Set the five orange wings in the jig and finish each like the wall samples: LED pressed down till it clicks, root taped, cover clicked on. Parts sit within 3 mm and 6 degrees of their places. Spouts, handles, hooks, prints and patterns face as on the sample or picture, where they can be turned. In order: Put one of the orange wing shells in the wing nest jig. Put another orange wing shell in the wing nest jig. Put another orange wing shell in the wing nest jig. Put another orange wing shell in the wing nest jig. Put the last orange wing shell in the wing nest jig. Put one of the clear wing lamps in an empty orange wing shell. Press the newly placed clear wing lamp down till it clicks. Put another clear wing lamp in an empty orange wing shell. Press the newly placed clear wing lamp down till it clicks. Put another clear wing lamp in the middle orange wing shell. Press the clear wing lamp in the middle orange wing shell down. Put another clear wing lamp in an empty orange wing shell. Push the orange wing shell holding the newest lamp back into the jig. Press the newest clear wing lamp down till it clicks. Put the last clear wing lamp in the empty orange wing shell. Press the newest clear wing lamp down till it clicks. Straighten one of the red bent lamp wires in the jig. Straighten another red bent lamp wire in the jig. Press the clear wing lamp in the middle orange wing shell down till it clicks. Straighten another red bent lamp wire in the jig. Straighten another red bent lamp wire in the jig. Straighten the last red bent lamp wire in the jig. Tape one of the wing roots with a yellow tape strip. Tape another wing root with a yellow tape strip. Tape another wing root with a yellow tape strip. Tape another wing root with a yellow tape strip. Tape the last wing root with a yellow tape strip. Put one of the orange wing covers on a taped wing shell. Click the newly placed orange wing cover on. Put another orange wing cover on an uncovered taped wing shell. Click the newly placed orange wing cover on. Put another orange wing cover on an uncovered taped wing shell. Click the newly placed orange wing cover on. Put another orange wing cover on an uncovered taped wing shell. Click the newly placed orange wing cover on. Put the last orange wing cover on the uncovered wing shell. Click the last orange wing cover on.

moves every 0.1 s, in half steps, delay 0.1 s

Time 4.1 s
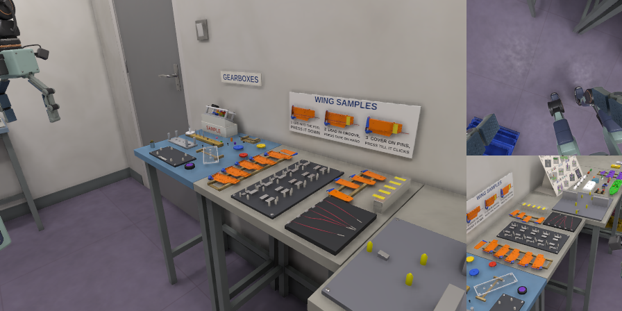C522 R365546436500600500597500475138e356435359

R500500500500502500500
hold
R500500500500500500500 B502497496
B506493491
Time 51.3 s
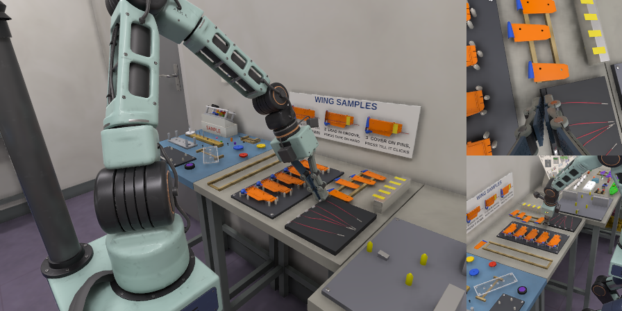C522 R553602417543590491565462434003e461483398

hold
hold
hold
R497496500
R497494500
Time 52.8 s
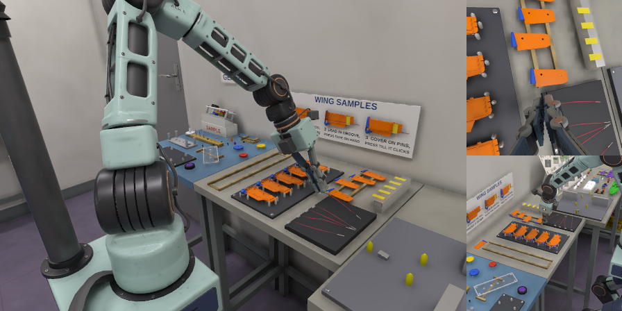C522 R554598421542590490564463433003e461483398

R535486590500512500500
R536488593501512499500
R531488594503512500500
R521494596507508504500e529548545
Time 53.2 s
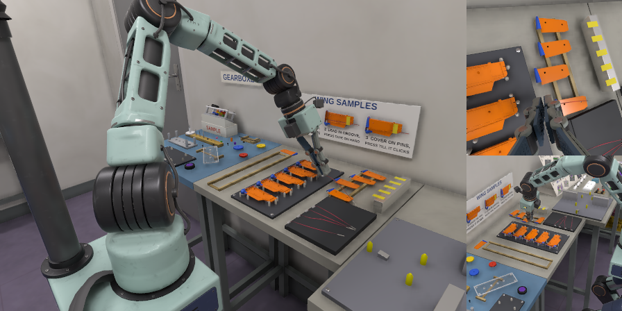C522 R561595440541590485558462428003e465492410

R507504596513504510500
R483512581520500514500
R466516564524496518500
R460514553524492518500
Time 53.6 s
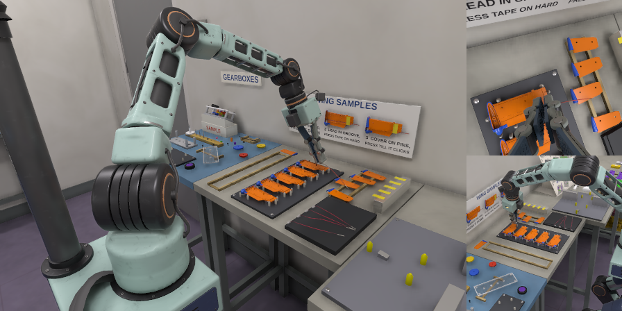C522 R562595460534594491557472423003e472500417

R461508549523492517500
R468504539517494514500
R479502527513496510500
R489502514
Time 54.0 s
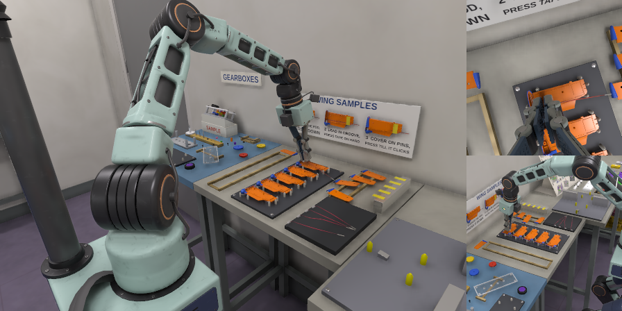C522 R554597470522597507563491423003e475497413

R497500503501500501500
hold
hold
R499506501
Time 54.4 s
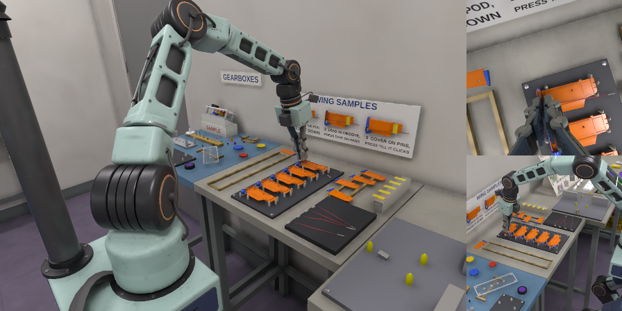C522 R553598472520597510564495423003e476496413

R496510504
R494510503
R496508501
hold
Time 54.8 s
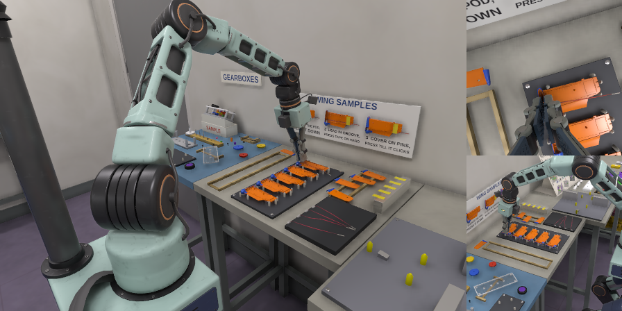C522 R552599473520598510563495423003e476497413

hold
hold
R500500500501500501510
R500500500501500501504
hold
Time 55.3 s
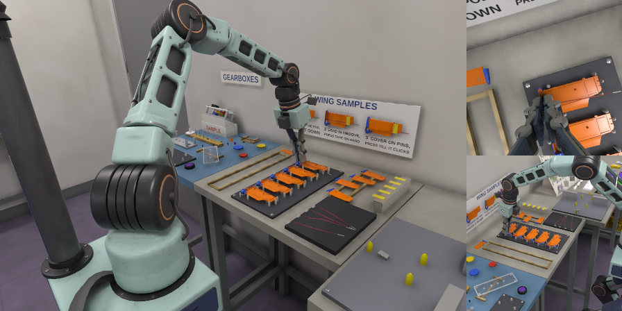C522 R552599473519598510563496423005e476497413

hold
R500500500
R500494500
R500492500
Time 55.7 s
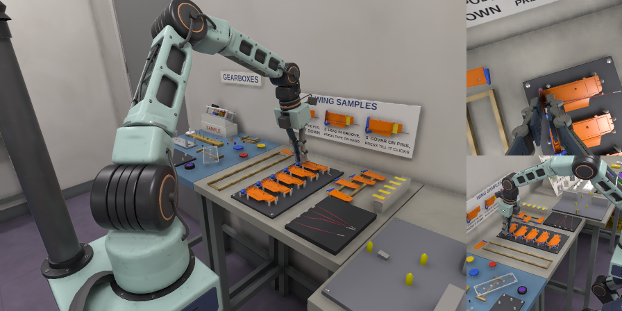C522 R552599473519598511563496423010e476497413

hold
hold
hold
hold
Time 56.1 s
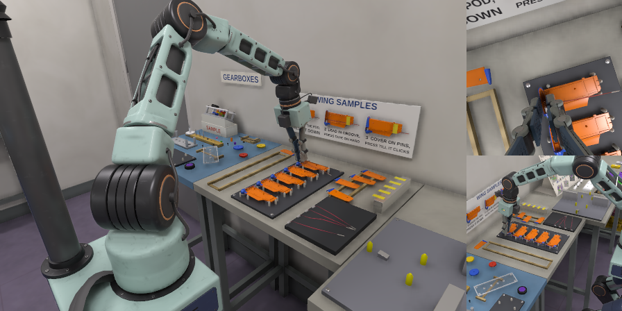C522 R552598473519598511564496423010e476496413

hold
hold
hold
hold
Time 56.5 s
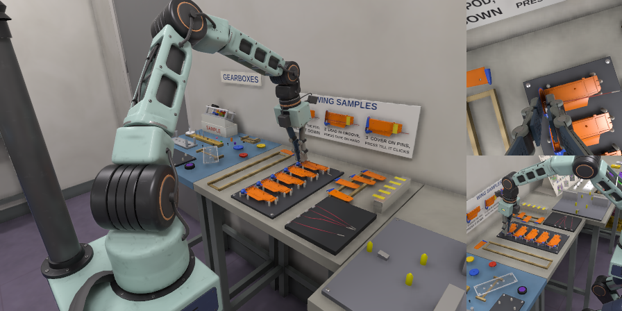C522 R552598473519598511564496423010e476496413

hold
hold
R503500500499500504490
R503502500499500510500
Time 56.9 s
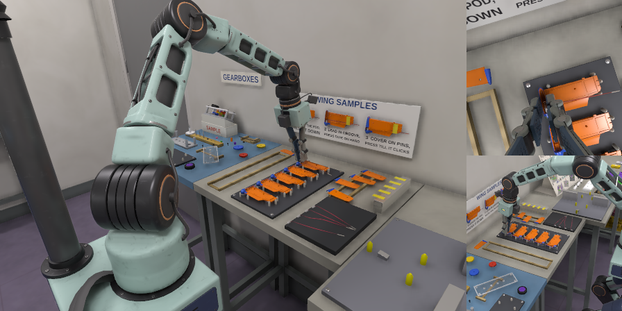C522 R552598473519598511564496423010e476496413

R501502499499502513500
R503502497499502510500
R501502499500500506500
hold
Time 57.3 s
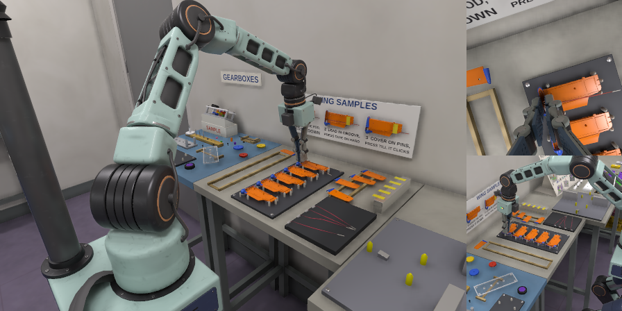C522 R552599472512599509563500422001e481498414

R499504501
R500508500
R499508499500496500500
R497506497500490500500
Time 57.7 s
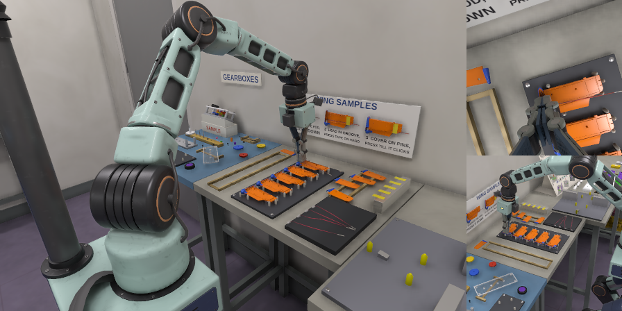C522 R552599473511599510563501423000e481498414

R497508497500486500500
R497510497499486501500
R501514496
R504524493
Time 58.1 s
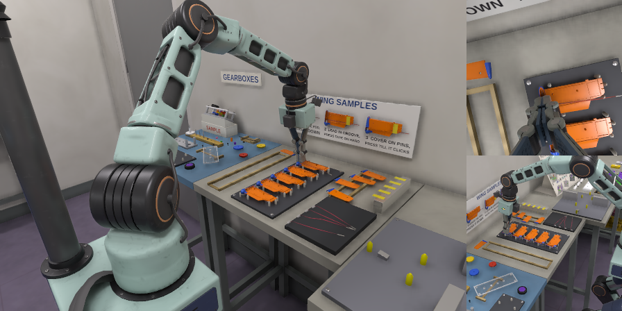C522 R552600472510599511570501428000e482498413

R505534489
R507544487e500512511
hold
R505546489
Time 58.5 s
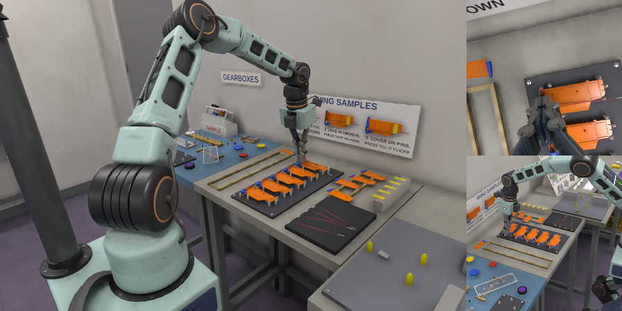C522 R552600472510599513570502429000e483498413

hold
hold
R504536490
R504526493
R501516496
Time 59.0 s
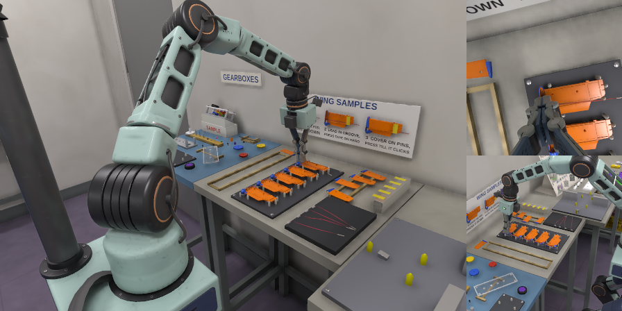C522 R552600472509599513570502429000e483498413

R501506499
R501500499499500499500
R501496499500500497500
R500494500501504493500
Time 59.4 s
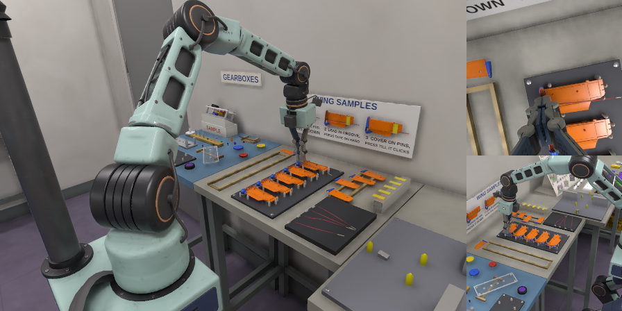C522 R552600472510599511570501429000e482498413

R499492501501506490500
R499494501500508489500
R499496501501508490510
hold
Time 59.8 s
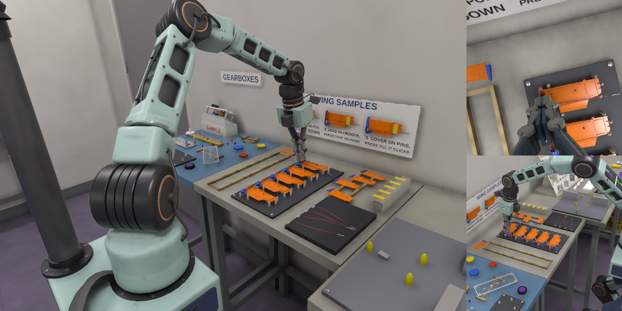C522 R552598472516598511567497426000e478496413

hold
R501500501
hold
hold
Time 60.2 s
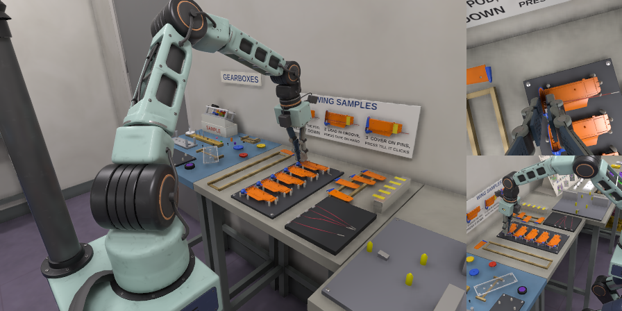C522 R552598472519598511566496425010e476496413

hold
R498490490
R495480476499500499503
R489482445
R482492415499500499500
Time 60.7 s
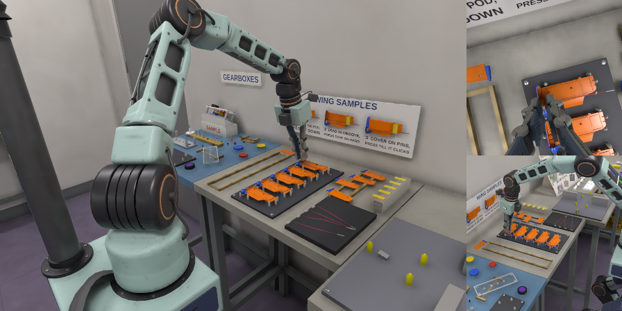C522 R551596470519598511566495425012e475494411

R480494397497500497500
R476494393496500499500
R474494392496500499500
R476494393496500499500e478460431
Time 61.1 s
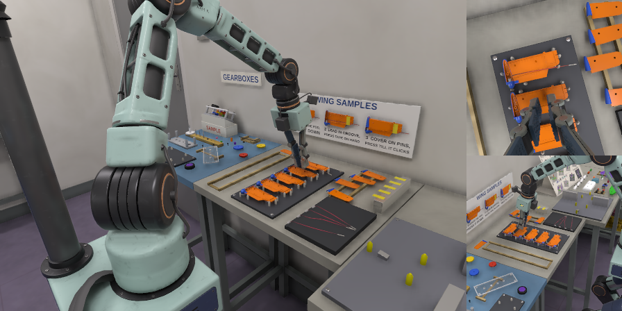C522 R547594449521597510566493425013e471483397

R477496391496500499500e480464428
R484498393496500499500e489468425
R503504397496500499500e500478439
R518510406496500499500
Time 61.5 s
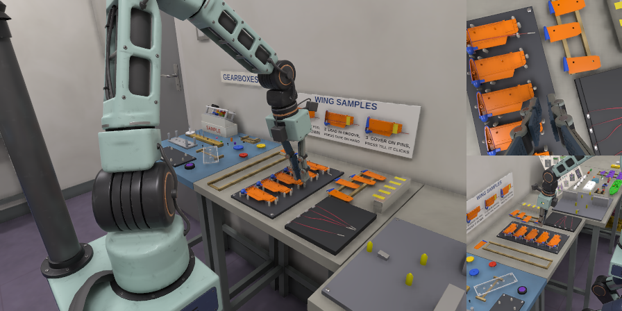C522 R543593426523597509566491426013e467474380

R527512432
R526510459496500499500
R515506481
hold
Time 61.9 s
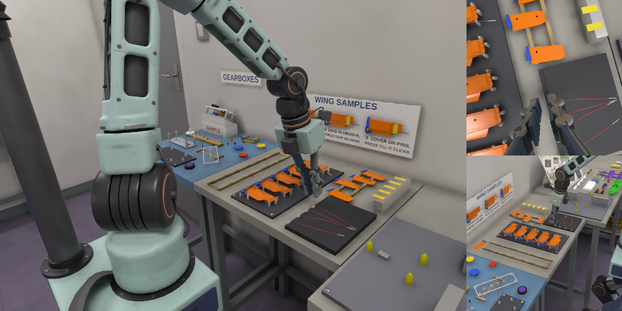C522 R547595410523597507566489426013e470473374

hold
hold
hold
R497504500497502497500
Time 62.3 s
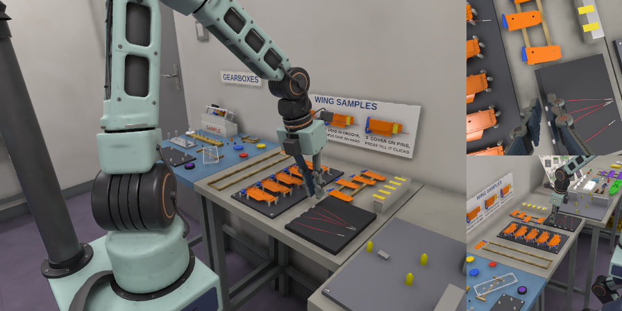C522 R548595410524597506566488426013e470473375

R496508501493502493500
R494512503487502487500
R493514504483502483500
R490514504481502482500
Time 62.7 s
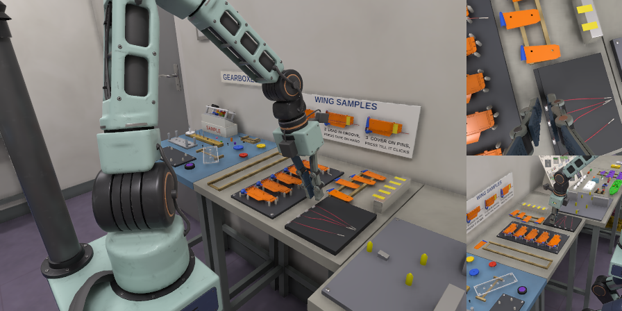C522 R547597410529596501565481426013e467474379

R493514504483502483500
R496512501487502487500
R500512500491502492500
R503512500
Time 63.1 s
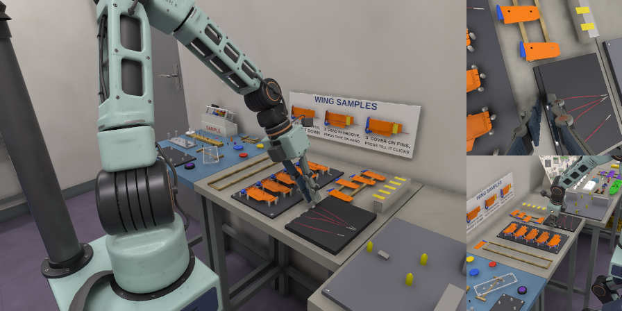C522 R546600411540591488560464429013e458478390

R506512500
hold
hold
hold
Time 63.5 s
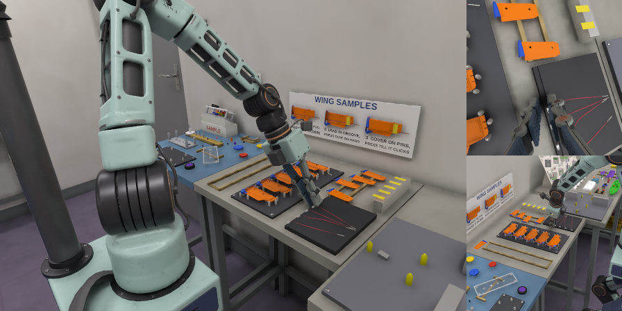C522 R547602410541590487559462429013e458480393

R500500500500500500487
hold
hold
hold
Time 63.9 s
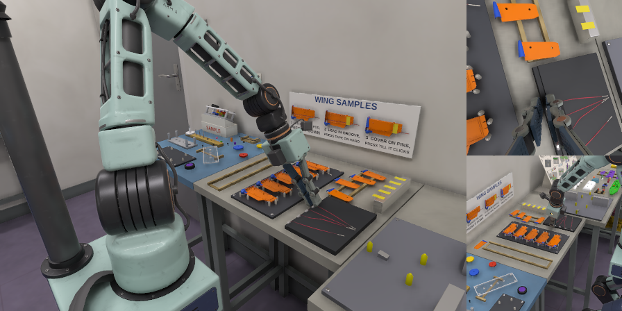C522 R547602410541590487559462429005e458480393

hold
hold
hold
hold
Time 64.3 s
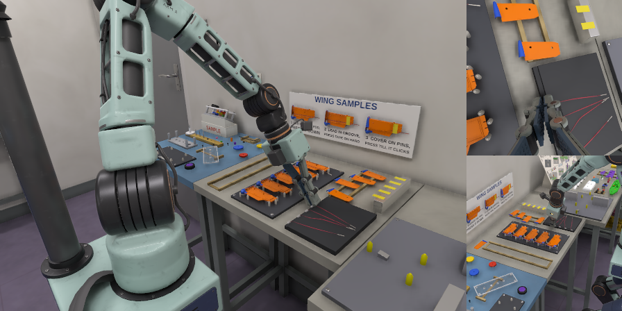C522 R547602411541590487559462429002e458480393

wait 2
R497498500
R497496500
R497494500
hold
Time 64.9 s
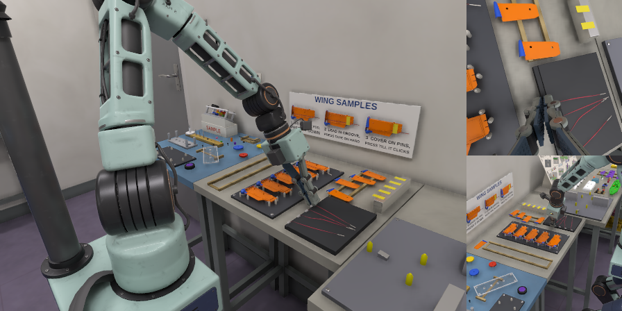C522 R546602410541590487559462429002e458480393

hold
hold
R503486508
R506474520
R512474548500504500500
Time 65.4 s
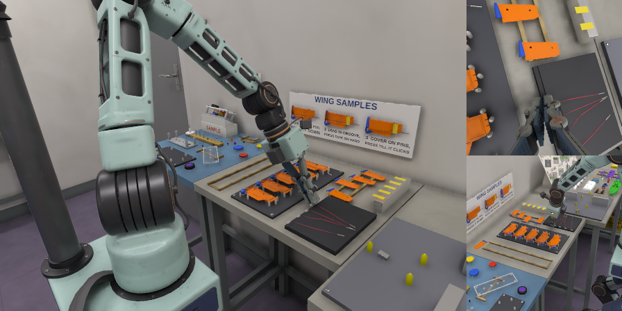C522 R546600411541590487559462429002e457479392

R521482576500506500500
R527484596499508499500
R527484599500508500500
R522488604506506503500
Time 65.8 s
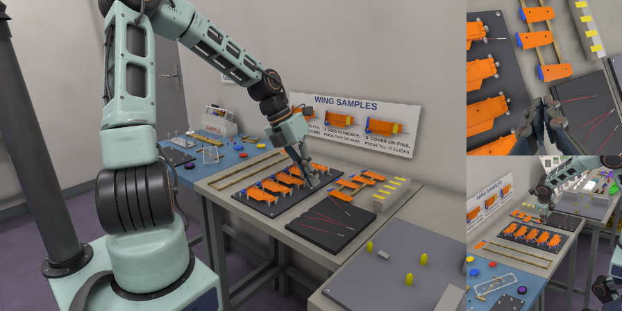C522 R550595426541590484556462427002e458484400

R512496603510502507500e521534542
R489508589517498511500e523514517
R466520576524494518500e527492490
R459516563527492521500
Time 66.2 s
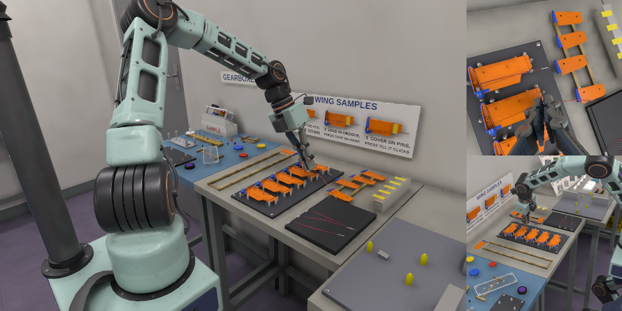C522 R551595448535593489556469423002e463491409

R457510556526492519500
R467504543520494514500
R475502529514496511500
R488502516
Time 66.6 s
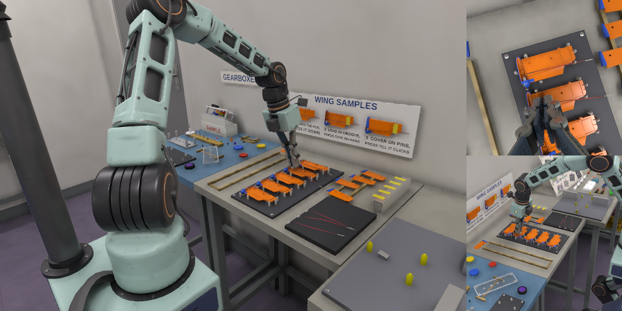C522 R543597460523597507563491423002e468488405

hold
R500500500
hold
hold
R499506501
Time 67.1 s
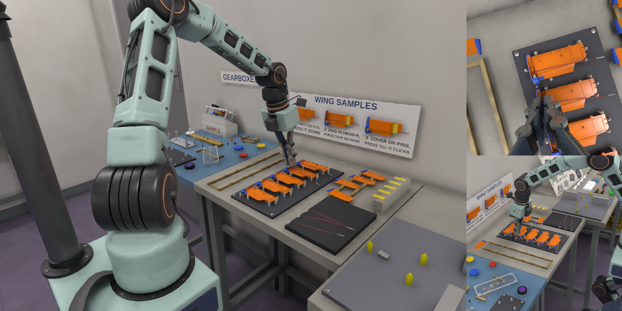C522 R541597462520597510563495423002e469487404

R496510504
R494512503
R494508500
hold
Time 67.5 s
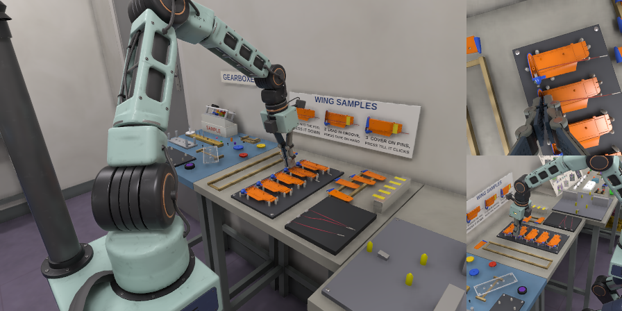C522 R541599462520597510563495423002e469488405

hold
hold
R500500500501500501510
R500500500501500501504
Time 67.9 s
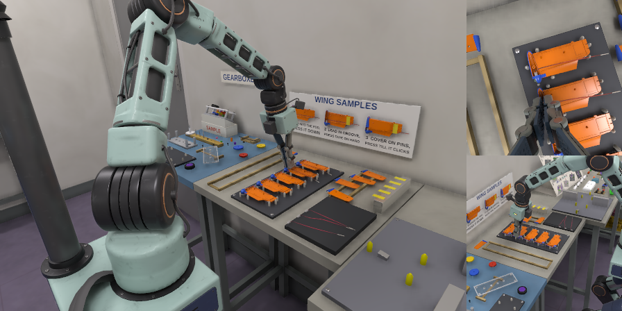C522 R540600462520597510563495423003e469488405

hold
hold
R500498500
R500494500
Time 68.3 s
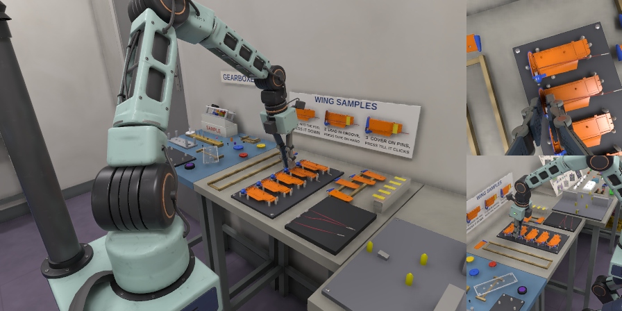C522 R540599462519598511563496423010e469488404

R500492500
hold
hold
hold
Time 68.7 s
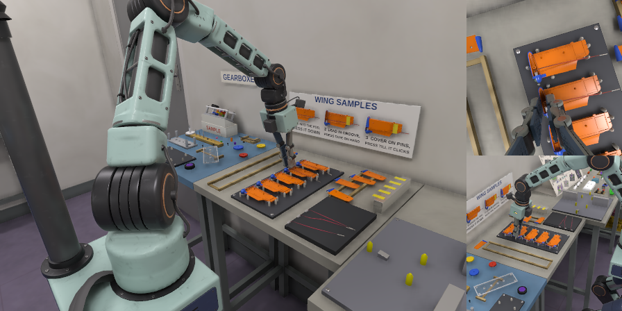C522 R540598462519598511563496423010e469487404

hold
hold
hold
hold
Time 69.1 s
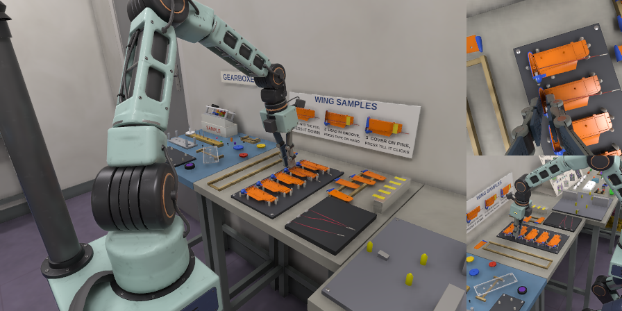C522 R540598462519598511563496423010e469487404

hold
hold
hold
hold
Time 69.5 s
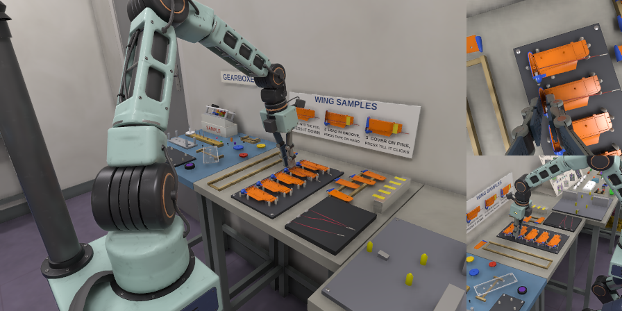C522 R540598462519598511563496423010e469487404

hold
R503500500499500504490
R503502500499500510500
R504502499500502511500
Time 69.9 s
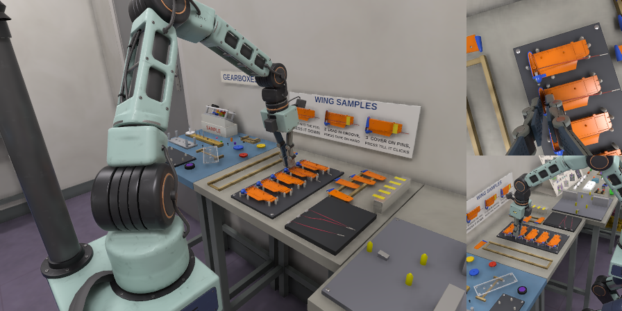C522 R540598462517598510563497423003e470488404

R501502499500502511500
hold
hold
R500504500
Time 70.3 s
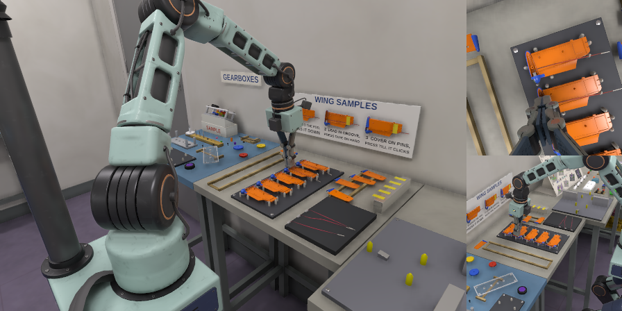C522 R541599462511599510563501422000e474489405

R500508500
R500508500500496500500
R497506500500490500500
R496506499500486500500
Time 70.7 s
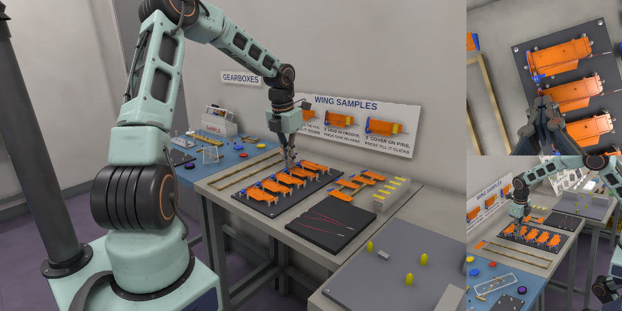C522 R541599462511599510564501424000e474489405

R497508497499484501500
R500514494499488501500
R503522491
R504532490
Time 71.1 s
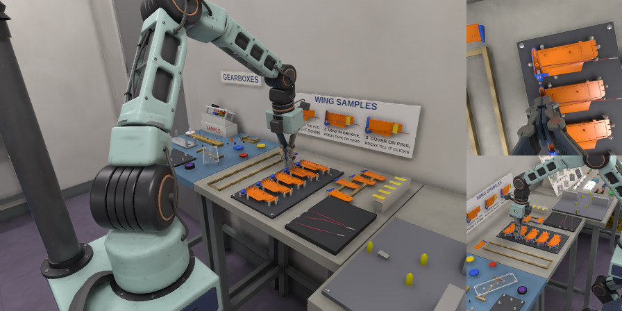C522 R540600462510599512571501430000e476488404

R507542487
hold
R504542487
hold
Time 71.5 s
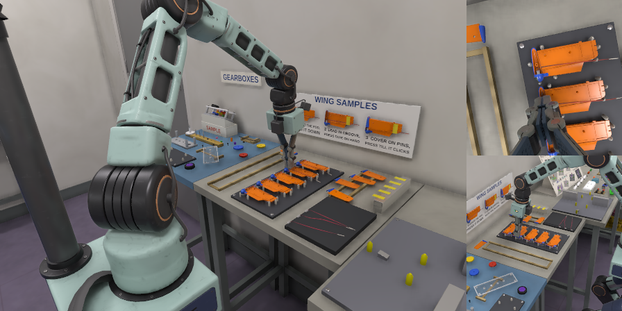C522 R541600462509599513571503430000e477488403

hold
R504534490
R503524494
R501514496
R500504497
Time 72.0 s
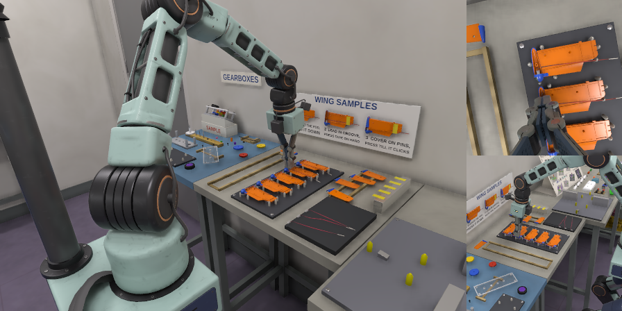C522 R541600462509599512571502430000e476488403

R501500499497502497500
R501496499499502496500
R500494500501504493500
R497492503503508491500
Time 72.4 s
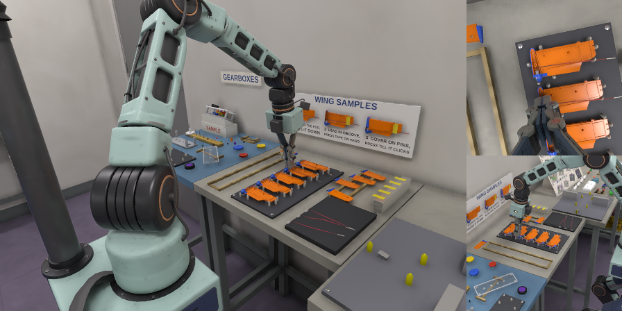C522 R541599462511599511571500429000e475488403

R497494503501508490500
R499496501501506490510
R497498500500504494500e482500505
R500500500
